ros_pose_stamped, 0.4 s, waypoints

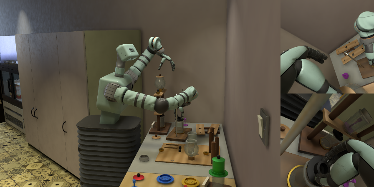R 473 19 134, 1 0 -100, -79 61 -1, 25, tips 13 18 104, 18 56 105, 3 57 105. L 378 118 452, -11 -2 -99, -96 -24 11, 81, tips 13 10 103, 18 -89 104, 3 -90 105. Base. Camera 602 -1947 697, -19 96 -20, 98 19 -3
right_pose: {position: {x: 0.4728, y: 0.0192, z: 0.1336}, orientation: {x: -0.441, y: 0.897, z: 0.000, w: 0.006}}
right_gripper: {position: 0.0255}
right_thumb: {thumb_x: 0.0132, thumb_y: 0.0184, thumb_z: 0.1042}
right_index: {index_x: 0.0180, index_y: 0.0564, index_z: 0.1054}
right_middle: {middle_x: 0.0034, middle_y: 0.0565, middle_z: 0.1053}
left_pose: {position: {x: 0.3777, y: 0.1180, z: 0.4517}, orientation: {x: 0.786, y: -0.616, z: -0.037, w: 0.043}}
left_gripper: {position: 0.0806}
left_thumb: {thumb_x: 0.0128, thumb_y: 0.0103, thumb_z: 0.1033}
left_index: {index_x: 0.0178, index_y: -0.0890, index_z: 0.1043}
left_middle: {middle_x: 0.0034, middle_y: -0.0895, middle_z: 0.1052}
base: {forward: 0.0000, left: 0.0000, turn_left: 0.000}

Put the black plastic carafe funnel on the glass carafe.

right_pose: {position: {x: 0.4731, y: 0.0194, z: 0.1310}, orientation: {x: -0.441, y: 0.897, z: -0.001, w: 0.006}}
right_gripper: {position: 0.0115}
right_thumb: {thumb_x: 0.0145, thumb_y: 0.0286, thumb_z: 0.1021}
right_index: {index_x: 0.0173, index_y: 0.0505, index_z: 0.1036}
right_middle: {middle_x: 0.0031, middle_y: 0.0533, middle_z: 0.1042}
left_pose: {position: {x: 0.3779, y: 0.1178, z: 0.4517}, orientation: {x: 0.786, y: -0.616, z: -0.038, w: 0.042}}
base: {forward: 0.0006, left: 0.0007, turn_left: -0.001}
